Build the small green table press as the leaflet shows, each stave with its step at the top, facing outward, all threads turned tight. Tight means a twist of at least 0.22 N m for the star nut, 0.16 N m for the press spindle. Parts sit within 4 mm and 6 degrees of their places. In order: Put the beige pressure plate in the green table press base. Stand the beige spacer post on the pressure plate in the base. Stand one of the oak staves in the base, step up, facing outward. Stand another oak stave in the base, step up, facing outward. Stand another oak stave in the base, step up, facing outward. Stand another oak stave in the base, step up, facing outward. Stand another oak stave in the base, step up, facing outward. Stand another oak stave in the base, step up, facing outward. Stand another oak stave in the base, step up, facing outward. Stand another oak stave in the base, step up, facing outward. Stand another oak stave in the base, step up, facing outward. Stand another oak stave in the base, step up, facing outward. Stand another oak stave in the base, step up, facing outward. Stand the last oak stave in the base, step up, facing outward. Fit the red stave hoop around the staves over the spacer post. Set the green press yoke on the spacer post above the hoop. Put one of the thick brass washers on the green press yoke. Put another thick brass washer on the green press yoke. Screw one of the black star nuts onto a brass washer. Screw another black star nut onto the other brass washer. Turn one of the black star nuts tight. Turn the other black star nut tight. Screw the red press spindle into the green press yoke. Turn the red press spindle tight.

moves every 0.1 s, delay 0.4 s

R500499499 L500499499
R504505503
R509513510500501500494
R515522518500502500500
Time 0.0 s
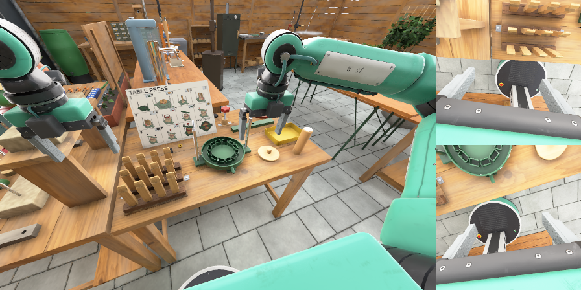C542 R531568338500600500597500523110e621529320 L420564313500600499597500524110e350524254

R519530524500503500486
R522534527500504500500
R523535528501504500486e512518494
R523535528501503500500e510514494
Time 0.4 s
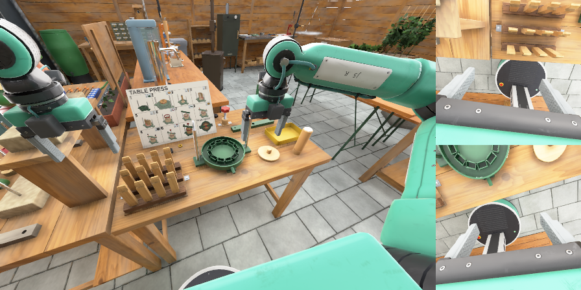C542 R533572341500600500598500522104e622531320 L420564313500600499597500524110e350524255

R522535528501503500486
R522535528500503500500
R522535528500503500486
R522534528501503500500
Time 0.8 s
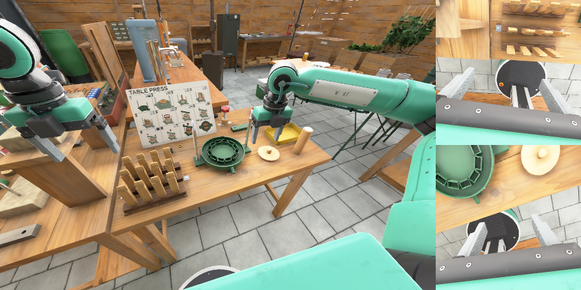C542 R543587353500600500599500517076e627539317 L420564313500600499597500524110e349524254

R523534527501504500500
R522533526501503500500
R520532525501502500500
R516525521501502499500
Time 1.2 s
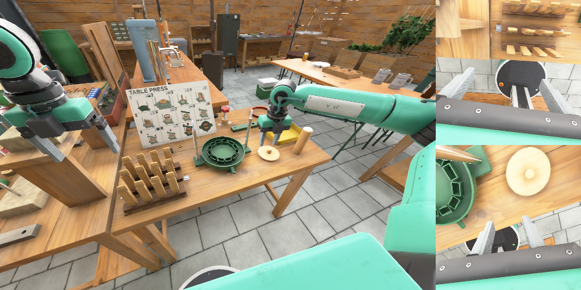C542 R552603366500600499599500513047e630546316 L420564313500600499597500524110e349524254

R510517514e495501505
R505508507e497499503
R502501502
hold
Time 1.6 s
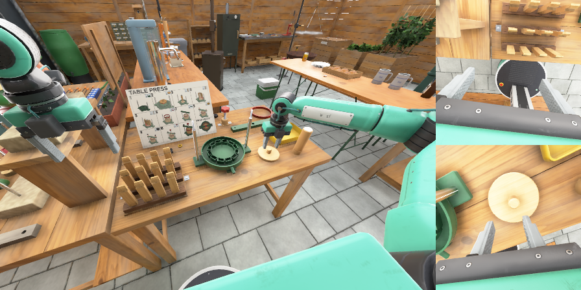C542 R562617377500600500600500508047e631552316 L420564313500600499597500524110e349524254

hold
hold
hold
hold
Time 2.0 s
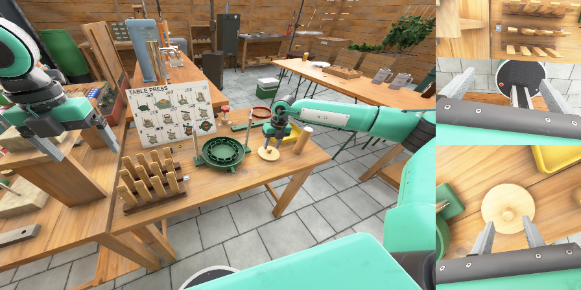C542 R564621380500600500600500508047e630552317 L420564313500600499597500524110e350524254

R499498498
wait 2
R500500500
R501508501
R501517502
R501519501
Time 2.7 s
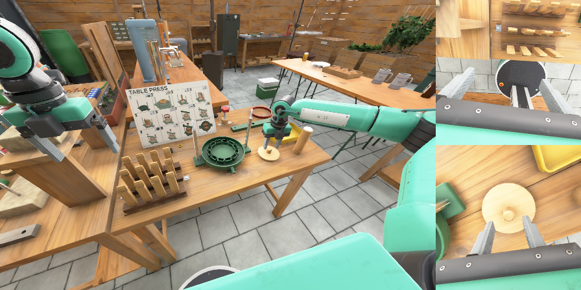C542 R563620380500600500600500508047e630552317 L420564313500600499597500524110e349524254

R500515499
R500509499
R500503499
R500500499
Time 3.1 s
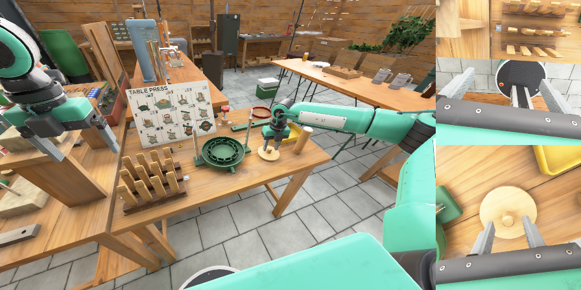C542 R564625381500600500600500508047e630553317 L420564313500600499597500524110e349524254

R500499499500500500463
hold
hold
hold
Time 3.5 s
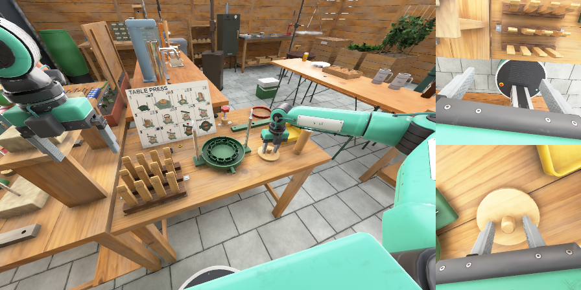C542 R564629381500600500600500508047e629555318 L420564313500600499597500524110e349524254

R499498499
R497492498
R493483495
R484476490
R474473484
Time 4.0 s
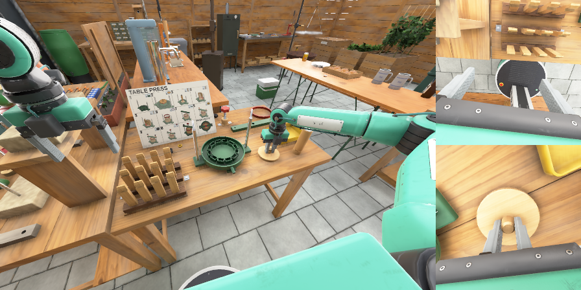C542 R564629381500600500600500508021e629555318 L420564313500600499597500524110e349524254

R465473481
R460476480e484488514
R457482481e480489517
R455487483e475491520
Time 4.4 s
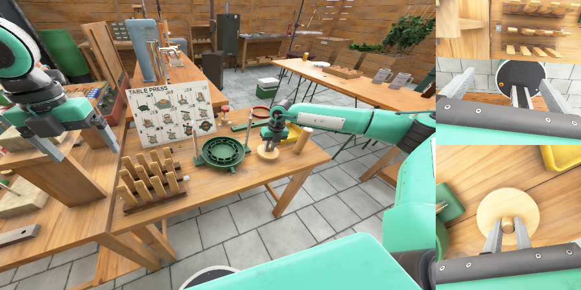C542 R560623379500600500600500508020e629553318 L420564313500600499597500524110e349524254

R453492490e468495524
R451496499e462494526
R451499507
R453498512
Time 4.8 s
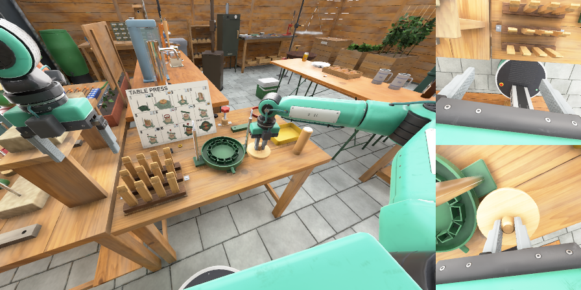C542 R544614372501600500600499508020e623549323 L420564313500600499597500524110e349524254

R457500515
R462503516
R472504512
R483504507
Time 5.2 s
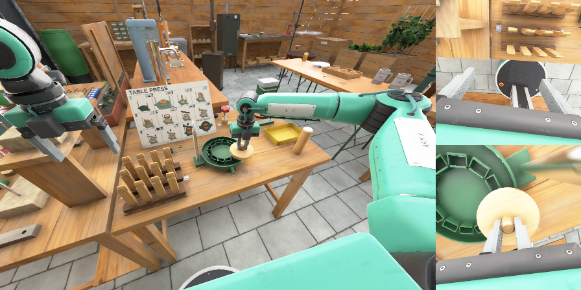C542 R523612371501600500600499508020e608546334 L420564313500600499597500524110e350524254

R493501503
R499500501
R501499500
hold
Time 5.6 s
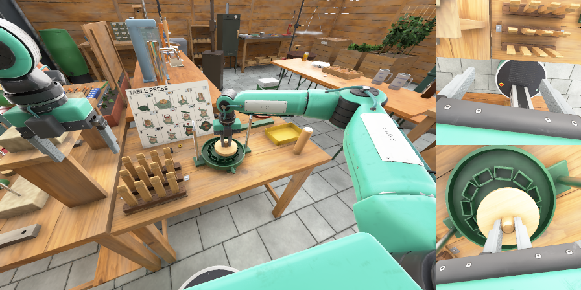C542 R507614377501600499600499508020e592547341 L420564313500600499597500524110e350524254

hold
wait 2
R502499499
hold
hold
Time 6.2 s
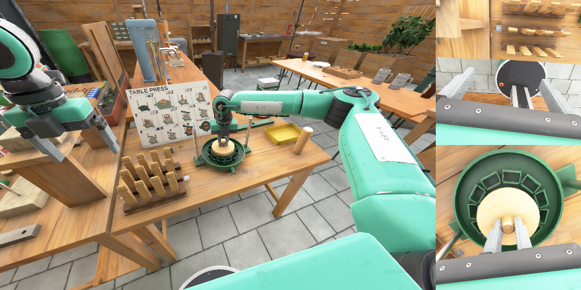C542 R505614378500600500600500508020e590548342 L420564313500600499597500524110e350524254

hold
R501503500
R501508500
R500511499
R500511499
R500511499
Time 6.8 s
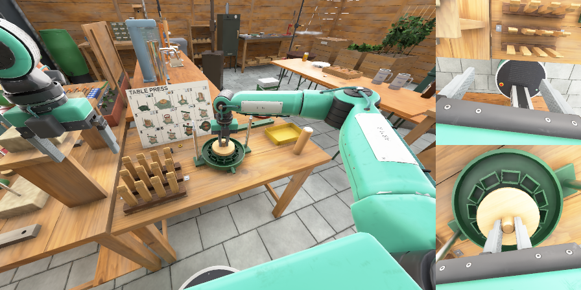C542 R506615378500600500600500508020e591548342 L420564313500600499597500524110e350524254

R501511499
R501507499
hold
hold
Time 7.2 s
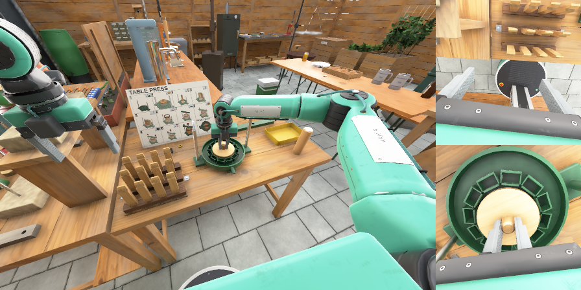C542 R506620378500600500600500508020e590550342 L420564313500600499597500524110e350524254

R500500499500500500519
hold
hold
hold
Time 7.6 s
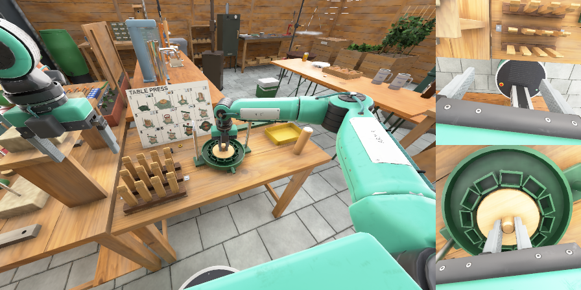C542 R506622378500600500600500508021e590552342 L420564313500600499597500524110e350524254

R501493499
R501483499e500490499
R506477498
R516478495500501500500
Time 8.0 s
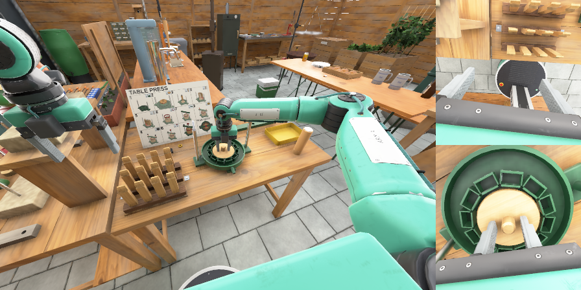C542 R506622378500600500600500508040e590552342 L420564313500600499597500524110e350524254

R529480491500502500503
R541479488500503500500
R548479487500504500503
R550480489500504500500
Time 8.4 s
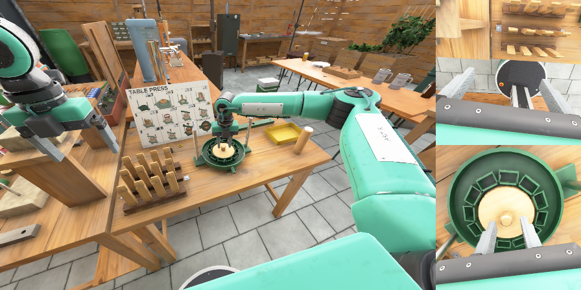C542 R507615378500600500600500508040e591548342 L420564313500600499597500524110e350524254

R551482492500504500505e540495474
R551483495499504500500
R552483498499504500505
R552484502500504500500
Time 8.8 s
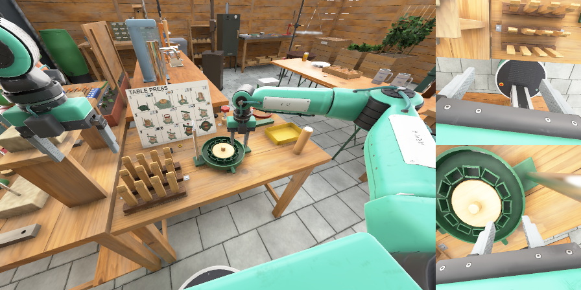C542 R525607373500600501600500503046e606545334 L420564313500600499597500524110e350524254

R552486506500504499506
R551487509500504499500e521500478
R551488511500504500505
R552489511500504500500
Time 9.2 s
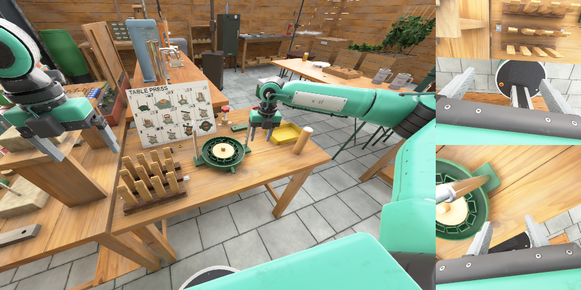C542 R547600372500600500600500497056e623544322 L420564313500600499597500524110e350524254

R552490511500504499500
R552492511500504499500
R550494512500504499500
R548496512500504499500e508502489
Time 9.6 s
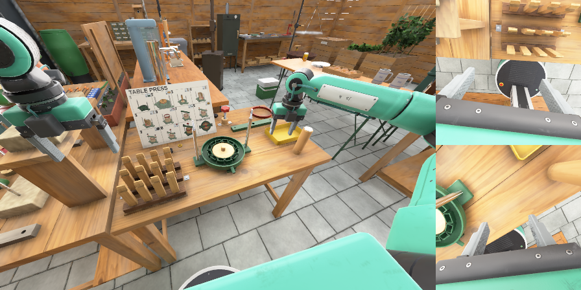C542 R569595376499600500600501491067e634545311 L420564313500600499597500524110e350524254

R540498511500503500500e505498492
R528500508500502500500e502499497
R516500504501502499500
R506499501
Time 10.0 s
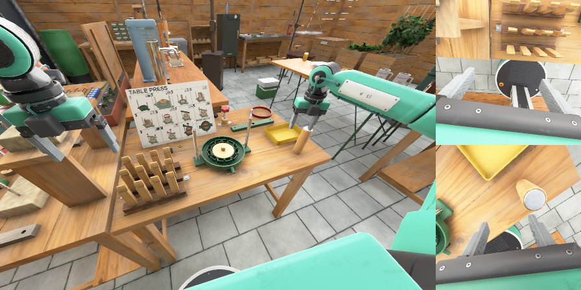C542 R591592381500600500599500485067e640548304 L420564313500600499597500524110e349524254

hold
hold
hold
hold
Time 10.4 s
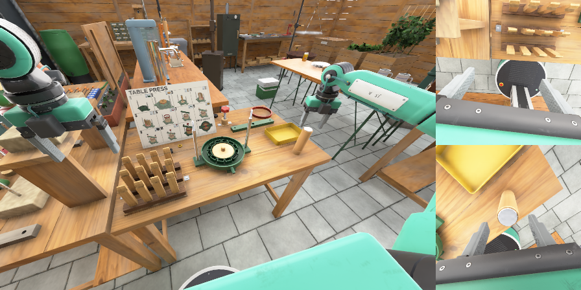C542 R602593384500600500598500482067e642548301 L420564313500600499597500524110e349524254

hold
R498498499
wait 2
R499499499
hold
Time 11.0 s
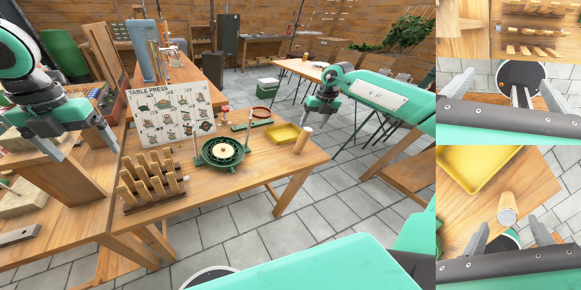C542 R602593384500600500598500481067e642548301 L420564313500600499597500524110e349524254

R499500499
R500507499
R500516499
R500524499
R500527499
R500522499
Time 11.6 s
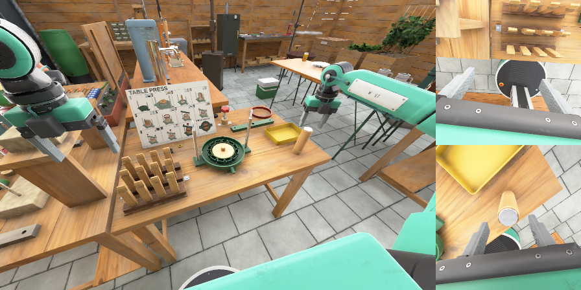C542 R602593385500600500598500482067e642548301 L420564313500600499597500524110e349524254

R499515499
R499508499
R499503499
hold
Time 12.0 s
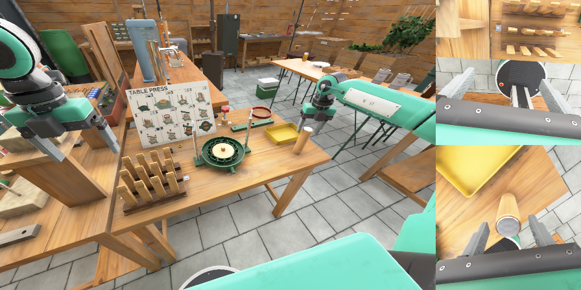C542 R602602385500600500598500481067e642551301 L420564313500600499597500524110e349524254

hold
R500499499500500500464
hold
hold
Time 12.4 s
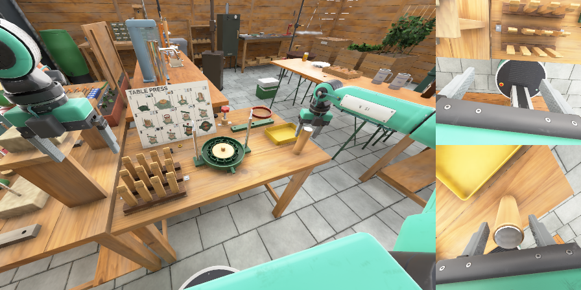C542 R602607385500600500598500481067e642552301 L420564313500600499597500524110e349524254

R499498499
hold
hold
R497495498
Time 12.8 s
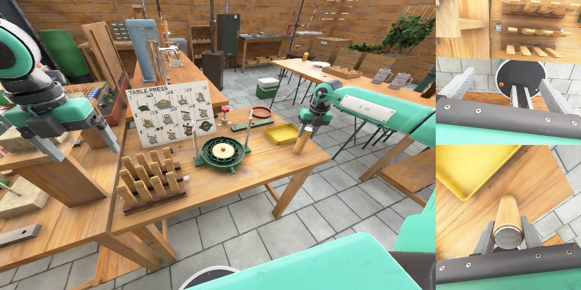C542 R602607385500600500598500481041e642552301 L420564313500600499597500524110e349524254

R492488498
R480484497
R464484495
R453485493e487489517
R448485493
R447485492
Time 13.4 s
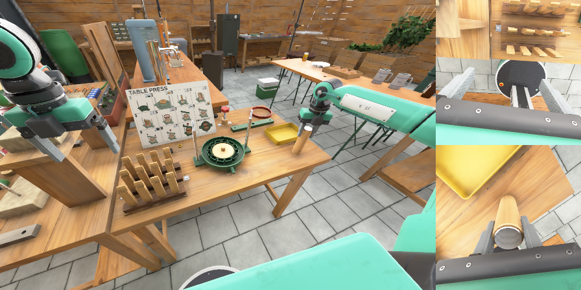C542 R600605385500600500598500482041e642552301 L420564313500600499597500524110e349524254

R447487491
R447487491
R447487491e475488524
R447487492e472487525
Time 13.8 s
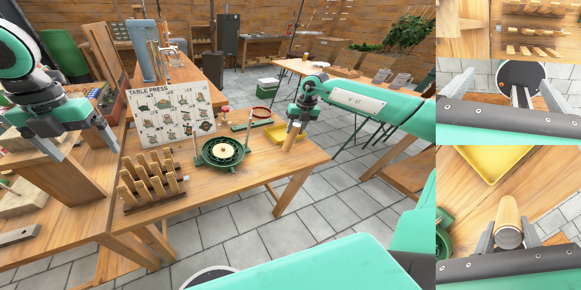C542 R582599383501600500598500482041e637548307 L420564313500600499597500524110e349524254

R447486494e470488525
R447486496e467488525
R447486498e463488525
R446487501e460490525
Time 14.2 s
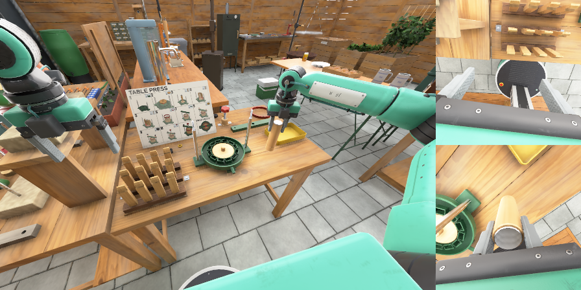C542 R560594379501600500598500481041e629544317 L420564313500600499597500524110e349524254

R447489505e456492525
R448492506e454492523
R450496506e455494520
R458499504e462497515
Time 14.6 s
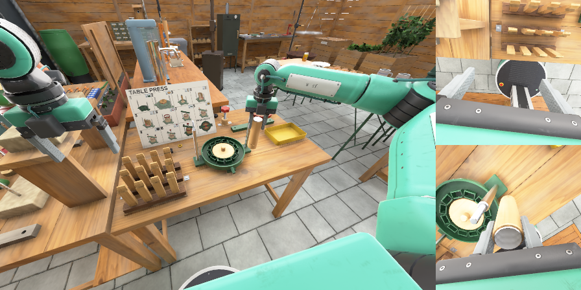C542 R537589378500600500598500482041e615538328 L420564313500600499597500524110e350524254

R471501501
R484501499
hold
R500499499
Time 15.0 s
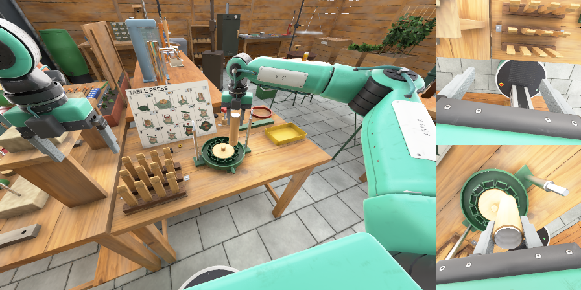C542 R514586381501600500598499481041e596535337 L420564313500600499597500524110e350524254

hold
hold
hold
hold
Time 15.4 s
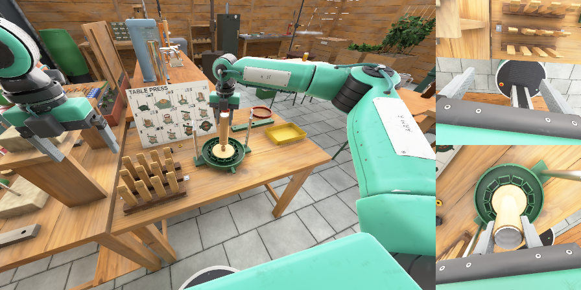C542 R506586381500600500598500482041e589534340 L420564313500600499597500524110e350524254

R502499499
hold
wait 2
R500502495
R500504490
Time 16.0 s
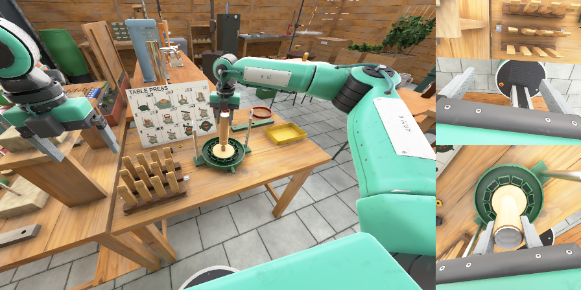C542 R506586381500600500598500482041e589534340 L420564313500600499597500524110e350524254

R500504490
R500504492
R500505495
R500506498
R501509499
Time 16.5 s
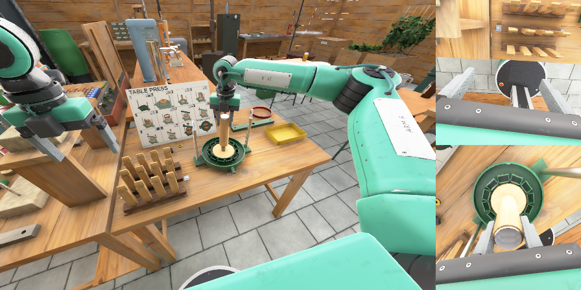C542 R506588380500600500598500482041e590535339 L420564313500600499597500524110e350524254

R501511499
R501512499
R501510499
R501506499
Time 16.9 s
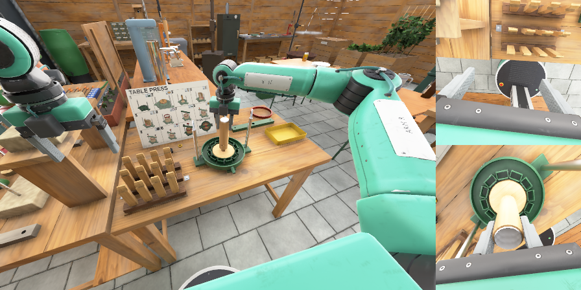C542 R506590378500600500598500482041e591536340 L420564313500600499597500524110e350524254

hold
hold
R500501499500500500519
hold
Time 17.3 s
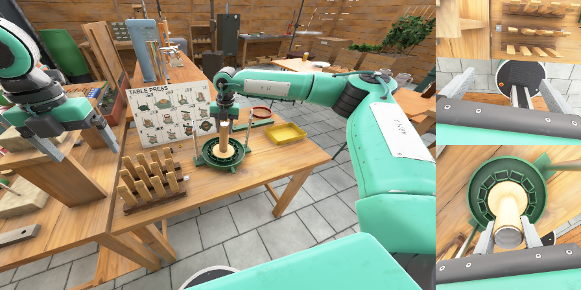C542 R506596378500600500598500482041e591538340 L420564313500600499597500524110e350524254

hold
hold
R501491499
R501479499
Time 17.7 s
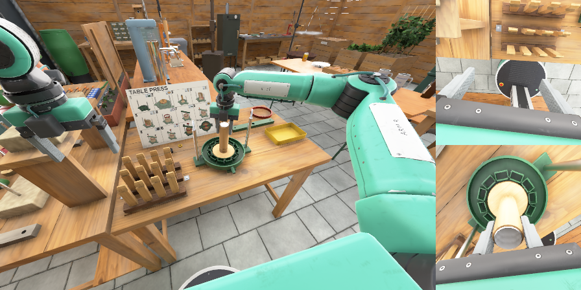C542 R506596378500600500598500482053e591539340 L420564313500600499597500524110e350524254

R501471499
R502471498e499486497
R510473495
R523478489
